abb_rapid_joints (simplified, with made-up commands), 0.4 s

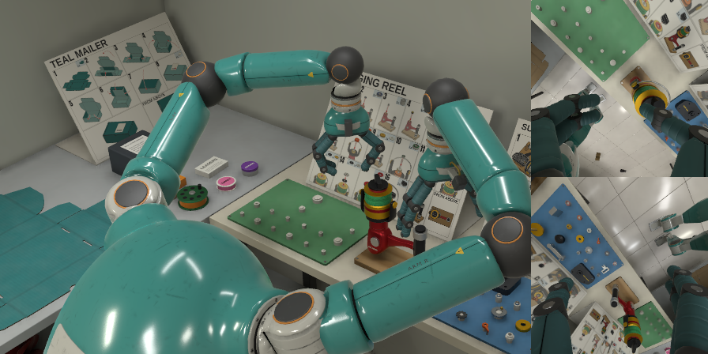R joints 133 67 -69 99 113 -106 -89, 482 -156 254, 1 0 -100, -90 43 0, 126, tips 0 -75 146, 12 74 147, -12 74 147. L joints 134 61 -78 91 -70 99 22, 527 132 214, 0 0 -100, 78 -62 0, 49, tips 0 34 134, 12 -32 133, -12 -32 133. Torso joints 355. Base. Camera -537 -1011 1153, 51 69 -52, 77 -63 -8
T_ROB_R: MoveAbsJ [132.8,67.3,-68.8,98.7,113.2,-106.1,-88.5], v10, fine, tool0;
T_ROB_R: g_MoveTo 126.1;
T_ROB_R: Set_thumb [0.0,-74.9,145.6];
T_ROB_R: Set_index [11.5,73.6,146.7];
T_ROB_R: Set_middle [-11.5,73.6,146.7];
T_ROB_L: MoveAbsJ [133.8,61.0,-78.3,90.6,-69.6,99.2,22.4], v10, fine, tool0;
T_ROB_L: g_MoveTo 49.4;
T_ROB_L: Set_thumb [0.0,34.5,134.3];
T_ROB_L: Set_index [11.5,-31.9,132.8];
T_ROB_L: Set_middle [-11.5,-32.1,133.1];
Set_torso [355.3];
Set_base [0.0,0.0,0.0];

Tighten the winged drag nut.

T_ROB_R: MoveAbsJ [132.9,67.2,-68.8,98.8,113.2,-106.1,-88.5], v10, fine, tool0;
T_ROB_L: MoveAbsJ [134.8,52.2,-78.7,79.6,-71.0,100.1,20.2], v150, fine, tool0;
T_ROB_L: g_MoveTo 32.0;
T_ROB_L: Set_thumb [0.0,26.3,129.9];
T_ROB_L: Set_index [11.5,-22.1,130.7];
T_ROB_L: Set_middle [-11.5,-21.2,131.1];
Set_base [-0.2,0.0,0.0];
